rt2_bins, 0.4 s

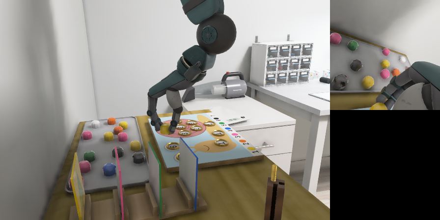R 368 -148 866, 2 0 -100, 88 -48 2, 20, tips 15 28 124, 21 63 126, 4 63 126. Camera 323 413 1085, 7 -95 -30, -100 -7 -4

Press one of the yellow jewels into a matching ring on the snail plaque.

0 54 124 127 129 127 89 242 128 128 128 128 128 128 128 128 128
